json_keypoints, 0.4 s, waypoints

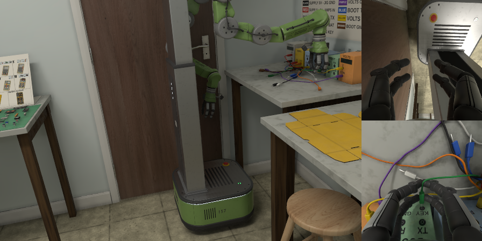R 556 -230 897, 0 0 -100, 0 100 0, 0, tips 19 -3 146, 18 6 146, -18 10 146, -18 -11 145. L 56 192 600, -25 0 -97, 0 -100 0, 50, tips 18 33 146, 18 -33 146, -18 -33 146, -18 33 146. Base. Camera -407 -1714 1305, 14 93 -35, 98 -19 -10
{"right": {"points": [556.3, -230.5, 1017.1, 556.0, -240.4, 897.1, 556.0, -220.4, 897.1], "thumb": [18.8, -3.0, 145.8], "index": [18.4, 6.1, 146.3], "middle": [-18.4, 10.2, 145.7], "ring": [-18.4, -11.0, 145.3]}, "left": {"points": [85.9, 191.9, 716.1, 56.1, 157.0, 599.8, 56.1, 226.9, 599.9], "thumb": [18.4, 33.1, 146.4], "index": [18.4, -32.9, 146.4], "middle": [-18.4, -32.9, 146.4], "ring": [-18.4, 32.9, 146.4]}, "base": [0.0, 0.0, 0.000]}

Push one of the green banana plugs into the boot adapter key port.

{"right": {"points": [556.4, -230.8, 1017.3, 556.2, -240.7, 897.3, 556.1, -220.7, 897.3], "thumb": [18.6, 24.5, 126.8], "index": [18.4, -33.8, 116.0], "middle": [-18.4, -28.6, 118.6], "ring": [-18.4, 27.4, 119.8]}, "left": {"points": [86.0, 192.0, 716.1, 56.3, 156.7, 599.8, 56.2, 227.1, 599.8], "thumb": [18.4, 32.9, 146.3], "index": [18.4, -32.6, 147.0], "middle": [-18.4, -32.6, 147.0], "ring": [-18.4, 32.6, 147.0]}, "base": [0.1, 0.0, 0.000]}
